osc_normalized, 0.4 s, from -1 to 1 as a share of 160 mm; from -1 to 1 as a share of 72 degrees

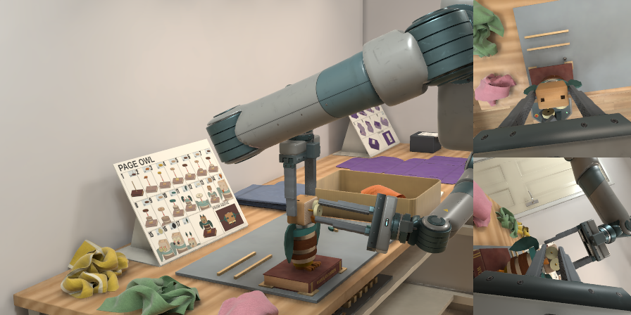R 446 -48 195, 93 33 17, 2 -50 86, 30. L 512 -66 195, -1 0 -100, 4 -100 0, 89. Base. Camera -331 1461 680, 55 -81 -20, -83 -55 -3

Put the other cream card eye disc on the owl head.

[0.000, 0.000, 0.000, 0.000, 0.000, 0.000, 1.00, -0.003, 0.001, 0.003, 0.002, 0.002, 0.000, 0.04, 0.000, 0.000, 0.000]
